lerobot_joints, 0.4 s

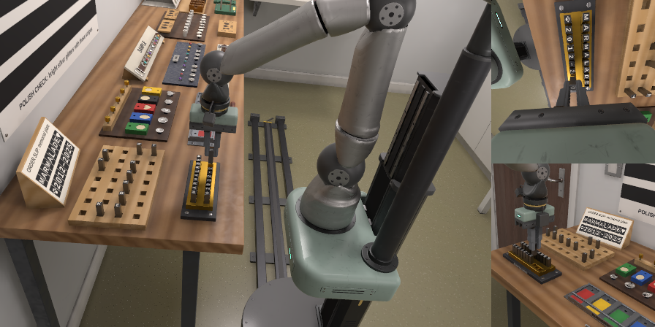R joints 17 -4 9 130 1 55 -98, 362 -44 98, 0 0 -100, 100 -1 0, 11. Torso joints 418. Base. Camera 351 772 687, -8 -79 -60, -99 1 11
{"j1.pos": 17.1, "j2.pos": -4.2, "j3.pos": 9.0, "j4.pos": 129.7, "j5.pos": 0.8, "j6.pos": 54.6, "j7.pos": -98.2, "grip.pos": 10, "t1.pos": 418.1, "forward.pos": 0.0, "left.pos": 0.0, "turn_left.pos": 0.0}

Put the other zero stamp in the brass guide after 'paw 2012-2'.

{"j1.pos": 16.8, "j2.pos": -1.1, "j3.pos": 9.0, "j4.pos": 132.6, "j5.pos": 0.2, "j6.pos": 48.5, "j7.pos": -97.5, "grip.pos": 0, "t1.pos": 418.2, "forward.pos": 0.0, "left.pos": -0.2, "turn_left.pos": 0.0}
